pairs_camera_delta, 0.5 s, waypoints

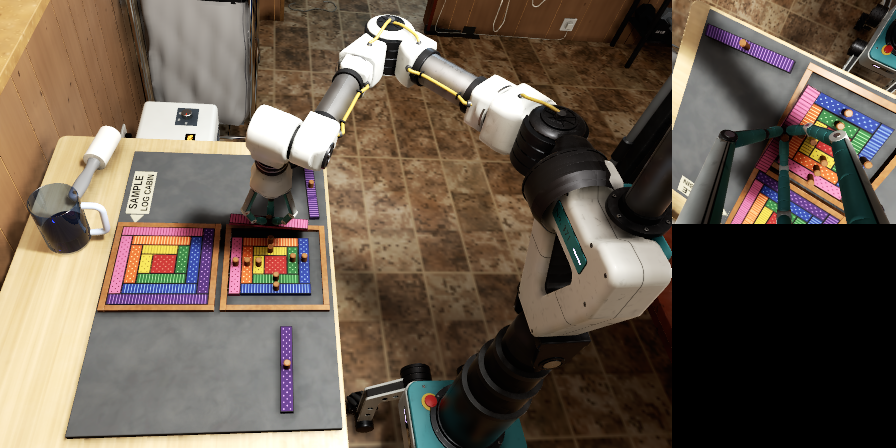R -140 -15 1140, -12 46 88, 0 88 -47, 9, tips 0 -8 200, 9 5 200, -12 7 200. Base. Camera 953, 11 -63 -77

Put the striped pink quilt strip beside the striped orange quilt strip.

position x=+3 y=+6 z=+1 rotation rx=+0.5 ry=-1.2 rz=-2.4 grip=-9 thumb thumb_x=+0 thumb_y=+4 thumb_z=-2 index index_x=-6 index_y=-3 index_z=-2 middle middle_x=+6 middle_y=-4 middle_z=-2 | base forward=+0 left=+0 turn_left=+0.0
